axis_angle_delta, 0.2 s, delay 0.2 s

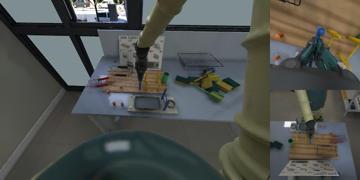R 654 59 108, 0 0 -100, 11 -99 0, 5. Camera 127 13 574, 64 11 -76, 16 -99 0

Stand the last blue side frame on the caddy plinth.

position: -3.4 0.7 2.8; gripper: 0.0
